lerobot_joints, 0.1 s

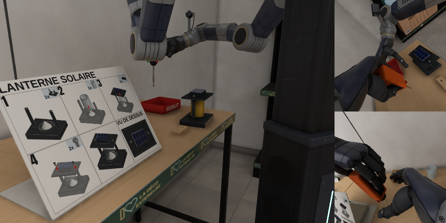R joints -9 47 11 45 58 -84 -15, 570 44 289, -50 71 -50, 82 58 0, 90, tips 15 -6 124, 21 99 126, 4 99 125, -12 100 122, -28 100 105. L joints -2 41 -3 86 30 -100 -37, 545 77 329, 1 0 -100, -57 82 0, 36, tips 12 -23 124, 22 -73 126, 4 -74 126, -12 -66 122, -28 -68 110. Torso joints 806. Base. Camera -450 479 352, 87 -41 -26, -42 -91 0
{"right_j1.pos": -8.8, "right_j2.pos": 46.5, "right_j3.pos": 11.4, "right_j4.pos": 45.3, "right_j5.pos": 57.9, "right_j6.pos": -84.4, "right_j7.pos": -15.3, "right_grip.pos": 94, "right_thumb_x.pos": 15.1, "right_thumb_y.pos": -5.8, "right_thumb_z.pos": 124.1, "right_index_x.pos": 21.0, "right_index_y.pos": 99.5, "right_index_z.pos": 125.9, "right_middle_x.pos": 4.0, "right_middle_y.pos": 98.8, "right_middle_z.pos": 125.5, "right_ring_x.pos": -12.4, "right_ring_y.pos": 100.2, "right_ring_z.pos": 121.7, "right_little_x.pos": -28.2, "right_little_y.pos": 99.8, "right_little_z.pos": 104.7, "left_j1.pos": -2.0, "left_j2.pos": 41.4, "left_j3.pos": -3.5, "left_j4.pos": 86.5, "left_j5.pos": 30.3, "left_j6.pos": -99.6, "left_j7.pos": -37.3, "left_grip.pos": 38, "left_thumb_x.pos": 11.7, "left_thumb_y.pos": -22.7, "left_thumb_z.pos": 123.5, "left_index_x.pos": 21.6, "left_index_y.pos": -73.0, "left_index_z.pos": 125.5, "left_middle_x.pos": 4.1, "left_middle_y.pos": -74.4, "left_middle_z.pos": 125.8, "left_ring_x.pos": -12.3, "left_ring_y.pos": -66.3, "left_ring_z.pos": 121.6, "left_little_x.pos": -27.9, "left_little_y.pos": -68.2, "left_little_z.pos": 109.6, "t1.pos": 805.7, "forward.pos": 0.0, "left.pos": 0.0, "turn_left.pos": 0.0}

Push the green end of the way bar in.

{"right_j1.pos": -9.8, "right_j2.pos": 44.4, "right_j3.pos": 11.6, "right_j4.pos": 47.9, "right_j5.pos": 57.9, "right_j6.pos": -83.3, "right_j7.pos": -14.3, "right_grip.pos": 93, "right_thumb_x.pos": 15.2, "right_thumb_y.pos": -5.8, "right_thumb_z.pos": 124.0, "right_index_x.pos": 21.0, "right_index_y.pos": 99.6, "right_index_z.pos": 125.8, "right_middle_x.pos": 4.0, "right_middle_y.pos": 98.9, "right_middle_z.pos": 125.5, "right_ring_x.pos": -12.5, "right_ring_y.pos": 100.0, "right_ring_z.pos": 121.7, "right_little_x.pos": -28.2, "right_little_y.pos": 99.8, "right_little_z.pos": 104.7, "left_j1.pos": -2.0, "left_j2.pos": 41.5, "left_j3.pos": -3.5, "left_j4.pos": 86.6, "left_j5.pos": 30.3, "left_j6.pos": -99.8, "left_j7.pos": -37.2, "left_grip.pos": 22, "left_thumb_x.pos": 15.4, "left_thumb_y.pos": -53.6, "left_thumb_z.pos": 113.6, "left_index_x.pos": 20.7, "left_index_y.pos": -54.0, "left_index_z.pos": 120.5, "left_middle_x.pos": 4.3, "left_middle_y.pos": -62.9, "left_middle_z.pos": 122.2, "left_ring_x.pos": -12.3, "left_ring_y.pos": -66.2, "left_ring_z.pos": 121.6, "left_little_x.pos": -27.8, "left_little_y.pos": -68.1, "left_little_z.pos": 109.6, "t1.pos": 805.8, "forward.pos": 0.0, "left.pos": -0.1, "turn_left.pos": 0.0}
